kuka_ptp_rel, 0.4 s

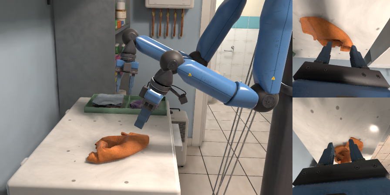R joints -11 22 94 13 -107 -82, 564 -71 167, 9 23 -97, -98 -13 -13, 43. L joints 5 -5 122 7 -94 -15, 472 222 142, 40 -9 -91, 22 98 0, 52. Torso joints 787. Base. Camera 433 1150 502, 3 -96 -29, -100 -4 2

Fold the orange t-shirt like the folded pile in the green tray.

R: PTP_REL {A1 2.93, A2 -1.00, A3 1.32, A4 2.04, A5 1.35, A6 -1.44}
L: PTP_REL {A1 -13.07, A2 2.74, A3 -5.83, A4 -6.19, A5 -4.51, A6 16.45}
